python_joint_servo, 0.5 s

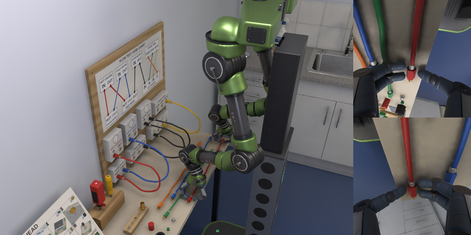R joints 2 -29 98 -13 -100 6, 206 -284 854, 17 -26 -95, 99 1 17, 22, tips 0 -19 129, 12 19 131, -12 19 131. L joints -20 -28 97 0 -102 28, 199 222 854, 16 26 -95, -99 -1 -17, 21, tips 0 19 128, 12 -20 130, -12 -19 131. Torso joints 841. Base. Camera -260 1354 2106, 36 -76 -54, -91 -42 -1
right.servo_j([0.026, -0.502, 1.707, -0.225, -1.740, 0.102])
right.gripper.move(0.022)
right.move_thumb(0.000, -0.019, 0.129)
right.move_index(0.012, 0.019, 0.131)
right.move_middle(-0.012, 0.019, 0.131)
left.servo_j([-0.357, -0.489, 1.698, -0.004, -1.789, 0.485])
left.gripper.move(0.021)
left.move_thumb(0.000, 0.019, 0.128)
left.move_index(0.012, -0.020, 0.130)
left.move_middle(-0.012, -0.019, 0.131)
torso.move(0.841)
base.move(0.000, 0.000, 0.000)

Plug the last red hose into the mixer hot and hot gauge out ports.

right.servo_j([0.028, -0.496, 1.686, -0.224, -1.721, 0.105])
right.gripper.move(0.010)
right.move_thumb(0.000, -0.017, 0.129)
right.move_index(0.012, 0.014, 0.130)
right.move_middle(-0.012, 0.014, 0.130)
left.servo_j([-0.357, -0.482, 1.674, -0.005, -1.767, 0.486])
left.gripper.move(0.011)
left.move_thumb(0.000, 0.017, 0.130)
left.move_index(0.012, -0.011, 0.130)
left.move_middle(-0.012, -0.017, 0.131)
